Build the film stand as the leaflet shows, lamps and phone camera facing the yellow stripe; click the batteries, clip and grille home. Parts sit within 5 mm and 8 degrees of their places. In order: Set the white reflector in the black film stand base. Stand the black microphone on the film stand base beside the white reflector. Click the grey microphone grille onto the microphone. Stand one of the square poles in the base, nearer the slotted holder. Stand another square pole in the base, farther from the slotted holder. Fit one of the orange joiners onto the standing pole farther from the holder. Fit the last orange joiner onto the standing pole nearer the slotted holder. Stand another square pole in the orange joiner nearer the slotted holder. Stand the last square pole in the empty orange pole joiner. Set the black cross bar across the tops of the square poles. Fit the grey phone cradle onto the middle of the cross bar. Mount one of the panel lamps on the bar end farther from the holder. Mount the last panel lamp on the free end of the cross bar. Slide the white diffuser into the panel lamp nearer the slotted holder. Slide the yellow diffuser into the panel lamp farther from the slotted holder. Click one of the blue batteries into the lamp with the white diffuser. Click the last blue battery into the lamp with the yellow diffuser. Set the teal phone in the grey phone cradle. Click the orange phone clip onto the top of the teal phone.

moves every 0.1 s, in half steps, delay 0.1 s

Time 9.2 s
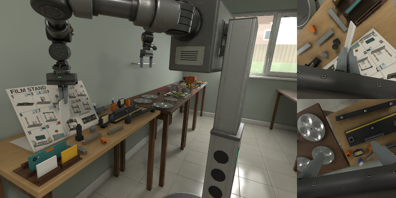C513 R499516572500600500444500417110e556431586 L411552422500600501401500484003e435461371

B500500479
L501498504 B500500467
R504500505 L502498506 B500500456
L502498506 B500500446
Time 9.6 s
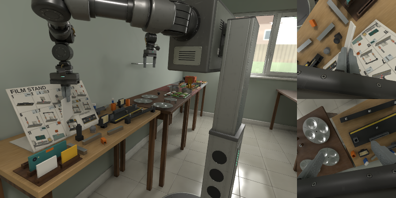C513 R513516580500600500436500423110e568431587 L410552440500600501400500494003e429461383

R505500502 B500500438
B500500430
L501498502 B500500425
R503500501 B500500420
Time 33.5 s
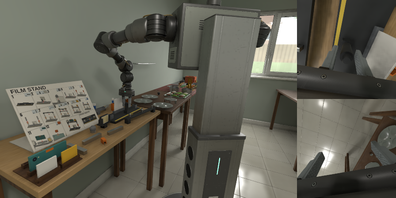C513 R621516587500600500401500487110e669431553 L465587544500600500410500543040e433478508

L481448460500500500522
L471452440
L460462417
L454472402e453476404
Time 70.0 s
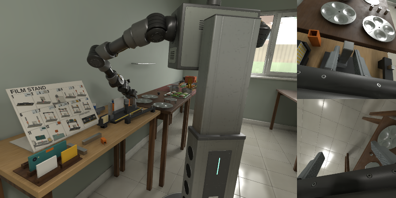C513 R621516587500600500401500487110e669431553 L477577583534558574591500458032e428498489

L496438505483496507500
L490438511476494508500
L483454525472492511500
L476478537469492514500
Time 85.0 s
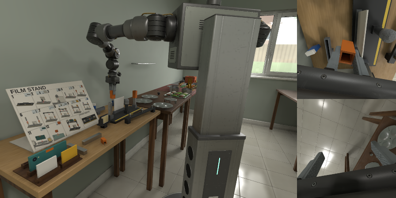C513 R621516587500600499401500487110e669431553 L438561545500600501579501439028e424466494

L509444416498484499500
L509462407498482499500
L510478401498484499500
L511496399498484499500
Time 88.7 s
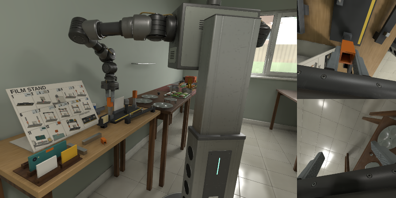C513 R621516587500600500401500487110e669431553 L441571511500600500590500456028e415470466

L500500500
hold
hold
hold
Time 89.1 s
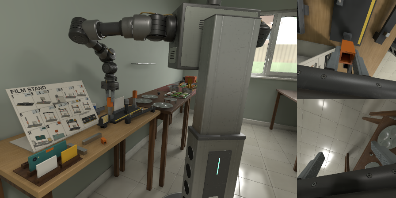C513 R621516587500600500401500487110e669431553 L441571511500600500590500456028e415470466

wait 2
L501500498498500499513
hold
L500500500
hold
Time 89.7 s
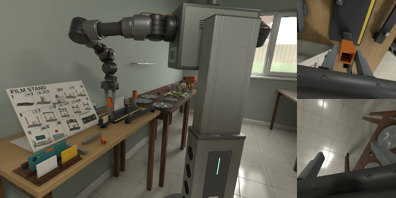C513 R621516587500600500401500487110e669431553 L441571511500600499590500456041e416470466

L500496500
L500486500
L501470498
L500452496497500501500
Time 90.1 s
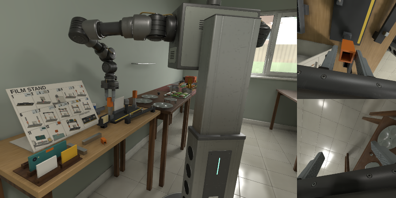C513 R621516587500600500401500487110e669431553 L441569511500600499590500456041e415469465

L498442490494500504505
L498448477488500506500
L498466457485502508500
L495496436482502509500
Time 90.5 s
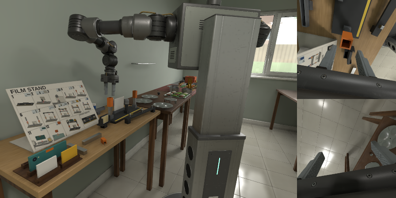C513 R621516587500600500401500487110e669431553 L441558504496600492590500455046e415467464

L494522420482502509500
L493542408480502508500
L493552403480500508500
L495554400482500509500
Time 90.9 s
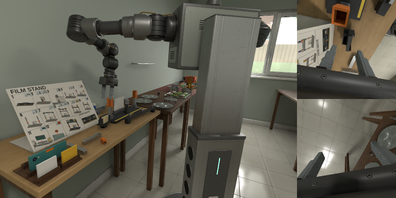C513 R621516587500600500401500487110e669431553 L440566488490597480589500455046e415469461

L495554400483502507500
L496552403483502507500
L494554402482502509500e502520505
L494552402482502509500e504520515
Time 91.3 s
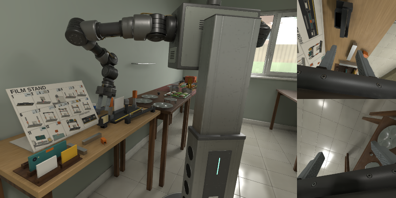C513 R621516587500600500401500487110e669431553 L439577468484593468589499454046e415473460

L494554406482502509500e504532511
L495556413485500508500
L496558425488500507500
L497554445491500505500
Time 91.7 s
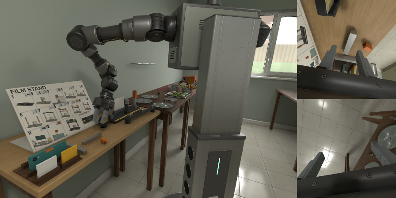C513 R621516587500600500401500487110e669431553 L437589450478588458588500453046e416481463

L499548464494500504500
L500536482
L501522494
L501510498
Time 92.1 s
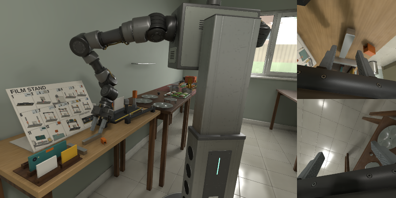C513 R621516587500600500401500487110e669431553 L437597445477586455588500453046e418487466

hold
hold
hold
hold
L501504503500502500500
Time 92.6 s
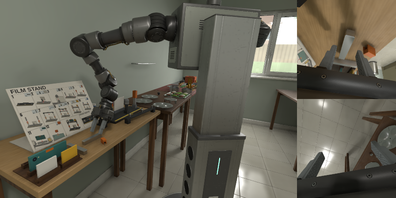C513 R621516587500600500401500487110e669431553 L437597444477587456588500453046e418487466

L500510504500504500500
L498520504
L499528502500502500500
L500528500
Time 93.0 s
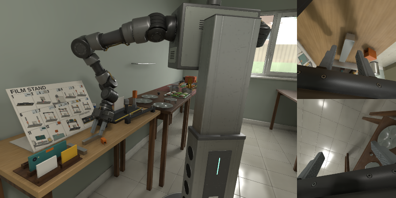C513 R621516587500600500401500487110e669431553 L437601445476587456588500452046e419490468

L502520501
hold
hold
L500500500
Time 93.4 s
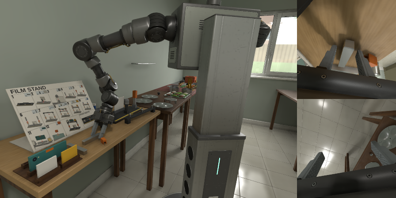C513 R621516587500600500401500487110e669431553 L437603445476587456587500451046e420491469

L500500500500500500460
L500500500500500500460
L500500500500500500460
L500500500500500500462
hold
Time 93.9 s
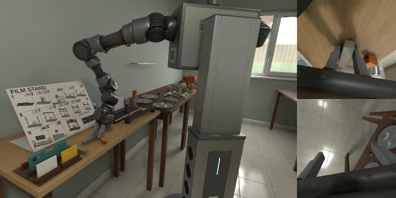C513 R621516587500600500401500487110e669431553 L437603445476587456587500451019e420491469

hold
hold
hold
L500486500
L500472500501500498500
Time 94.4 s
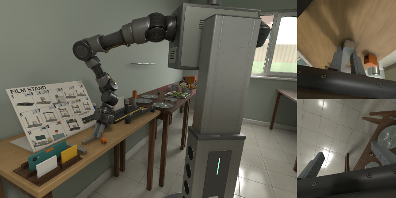C513 R621516587500600500401500487110e669431553 L437603445476587456587500451019e420491469

L501450503509500495500
L501428503518500491500
L504410506527498484500
L504400515536498480500
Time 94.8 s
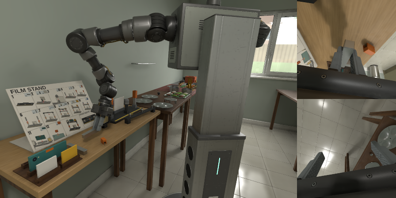C513 R621516587500600499401500487110e669431553 L438586447484594469588499452019e415476452

L505402531545498475500
L506412552549498472500
L505422578551498473500
L502430597552498474500
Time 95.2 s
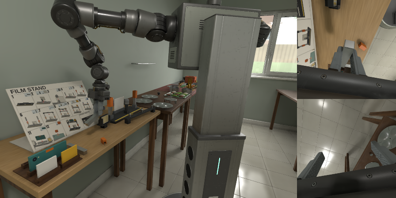C513 R621516586500600500401500487110e669431553 L439570456499600498588500453019e422456418

L501434609553498472500
L499436613553498472500e530498441
L499436613553498472500e523512458
L500436611553498472500e516524472
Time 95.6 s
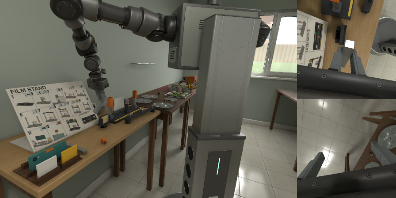C513 R621516587500600500401500487110e669431553 L439557478518592534589500454019e428454405

L500432611551498471500e508528484
L499432613552498474500e502534492
L498438606550498475500e497542501
L498448597547498476500
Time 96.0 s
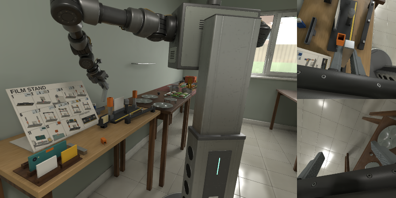C513 R621516587500600500401500487110e669431553 L439544501532570564589500455019e429461403

L499468575538500481500
L498486555528500487500
L498502532517498493500
L500510513
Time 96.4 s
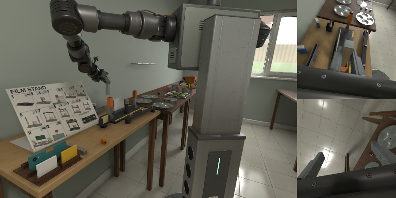C513 R621516587500600500401500487110e669431553 L438540513538551577590500455019e427468407

L501510503
L502504501500500500500
hold
L500500500
L501502498
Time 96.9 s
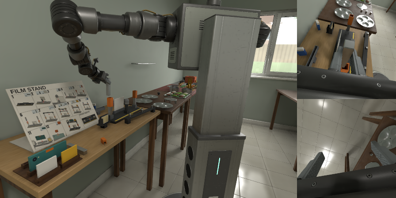C513 R621516587500600500401500487110e669431553 L439541513538550578590500456019e426468408

L506504496
L514506494
L517506493
L515506492
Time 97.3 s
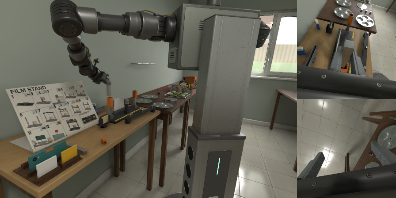C513 R621516587500600500401500487110e669431553 L441542512538550578590500456019e426469407

L510504494
hold
hold
hold
L500500500
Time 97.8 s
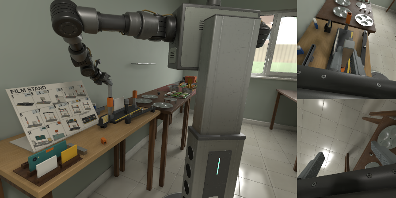C513 R621516587500600500401500487110e669431553 L442543512538550578590500456019e427469407

L500502500502500501500
L500504500
L500508500
L500510500
L502512501e500508500
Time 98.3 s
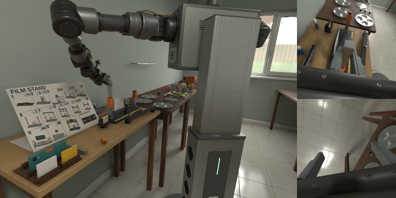C513 R621516587500600500401500487110e669431553 L442544512538550578590500456019e426469407

L502510501
L500510500
L500512500
L500512500
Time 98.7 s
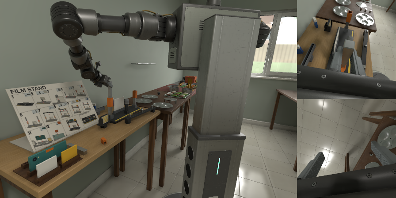C513 R621516587500600500401500487110e669431553 L442547512538550578590501456019e426471408

L500510500
L500510500
L500512500
L500512500
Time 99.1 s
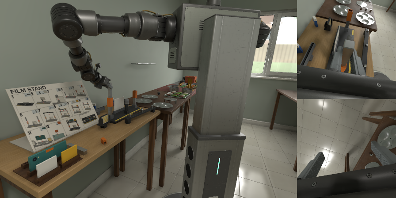C513 R621516587500600500401500487110e669431553 L442549512538550578590501456019e425472410

L500510500
L501510498
L500508500
hold
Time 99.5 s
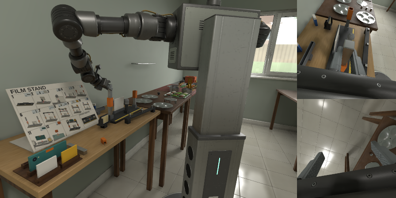C513 R621516587500600500401500487110e669431553 L442551512538550578590501456019e425472411

hold
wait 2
L500500500
hold
hold
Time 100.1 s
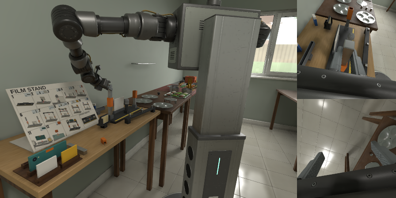C513 R621516587500600500401500487110e669431553 L442551512538550578590500456019e425472411

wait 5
L500500500500500500513
hold
hold
hold
L500498500
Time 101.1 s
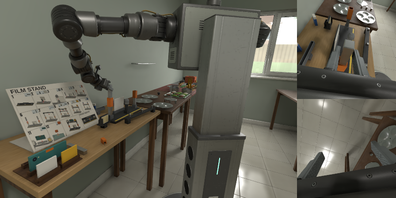C513 R621516587500600500401500487110e669431553 L442551512538550578590500456032e425472411

L500488500
L501476498
L499458497496496503500
L495444491491490505506
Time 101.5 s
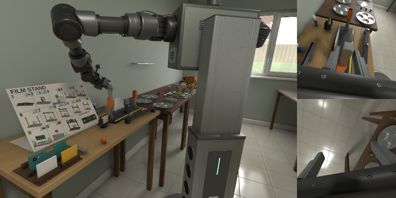C513 R621516587500600500401500487110e669431553 L442548512538550578590500456032e426470408

L492440474484482506500
L489446455476476508500e538454440
L482466431469470509500e543452443
L475486413464464510500
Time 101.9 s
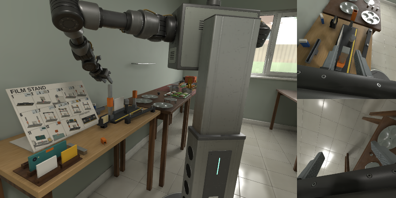C513 R621516587500600500401500487110e669431553 L440536505524562575595500469038e433461397

L473500400463462507500
L471504393462462504500
L473508389462462501500
L476510389460462501500e530436488
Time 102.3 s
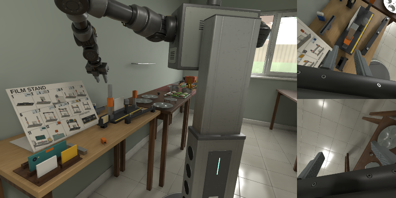C513 R621516587500600500401500487110e669431553 L434536484503581559600500496038e442447389

L478518394460462496500e517444502
L480530399461462494500e501456516
L481548406460462492500
L483562414461464488500
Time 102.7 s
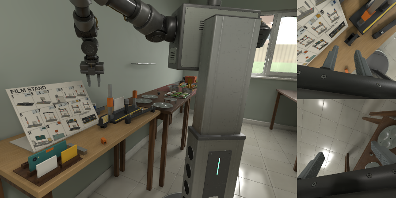C513 R621516587500600500401500487110e669431553 L430540462492594534597500523038e443438391

L486574418462462486500
L489578421463462484500
L491580422464462483500
L493578423466462479500e452540554
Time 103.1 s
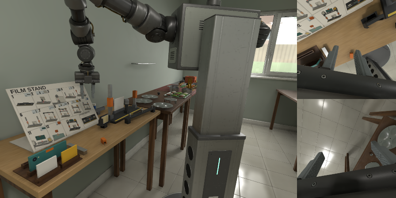C513 R621516587500600500401500487110e669431553 L427556446497600506588500548038e433440402

L495578422467462477500e455548552
L496576425469464476500
L495576427473462474500
L496576429474462472500
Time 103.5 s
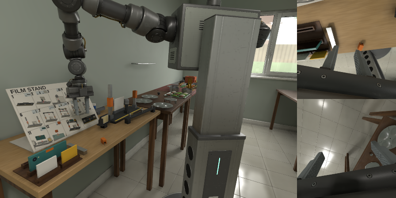C513 R621516587500600500401500487110e669431553 L426572430515598485571500570038e424451414

L496578434476464471500
L496576445481470475500e461572603
L495568455485476480500e470572608
L499560466489484486500e483572592
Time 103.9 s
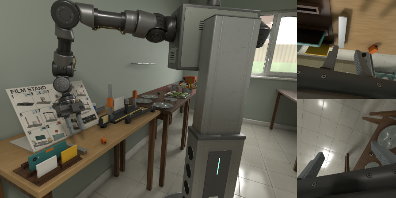C513 R621516587500600500401500487110e669431553 L425590416541588477550500586038e416466434

L501542485495492493500
L503528493
L502514496
hold
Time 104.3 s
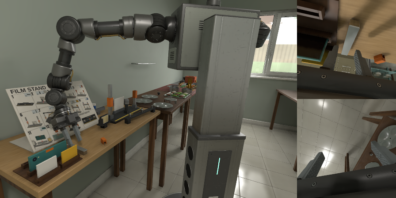C513 R621516587500600500401500487110e669431553 L425597413545586476547500588038e416475442

hold
hold
L500504504
L502510505502500501500
L502522505
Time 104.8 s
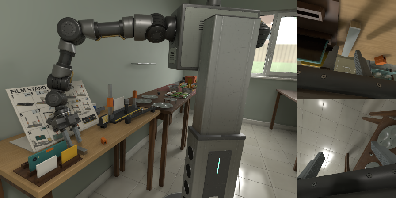C513 R621516587500600500401500487110e669431553 L425597414544586476547500588038e416476443

L501530503e504532511
L501528503
L499518497500498500500
L499510502
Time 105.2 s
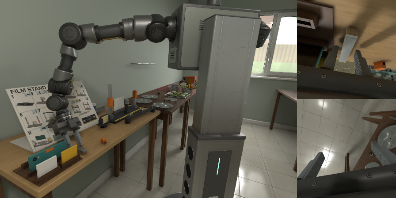C513 R621516587500600500401500487110e669431553 L425603415544587477547500588038e416481445

L501504498
hold
L500500500500500500462
hold
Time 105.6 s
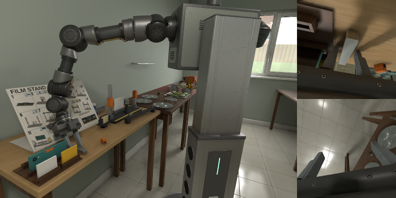C513 R621516587500600500401500487110e669431553 L425603414544587477547500589038e416482445

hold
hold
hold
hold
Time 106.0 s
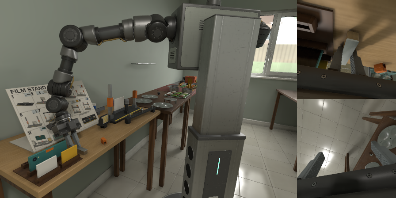C513 R621516587500600500401500487110e669431553 L425603414544587477547500589019e416482445

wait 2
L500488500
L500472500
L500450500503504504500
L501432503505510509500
